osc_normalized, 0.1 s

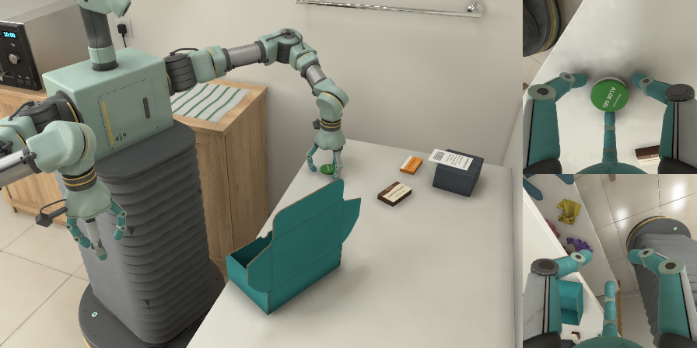R 390 -285 186, 7 0 -100, -87 50 -6, 56, tips 0 -36 146, 31 18 146, -31 18 147. L 435 465 15, 0 0 -100, -8 100 0, 71, tips 0 43 147, 38 -22 146, -38 -22 147. Base. Camera 1146 -580 848, -57 60 -56, 73 68 -3

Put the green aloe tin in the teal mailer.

[0.000, 0.000, 0.000, 0.000, 0.000, 0.000, 0.21, 0.000, 0.000, 0.000, 0.000, 0.000, 0.000, 0.000, 0.000, 0.000, 0.000, 0.000, 0.000, 0.000, 0.000, 0.000, 0.25, 0.000, -0.050, 0.000, -0.044, 0.025, 0.000, 0.038, 0.026, 0.000, 0.000, 0.000, 0.000]
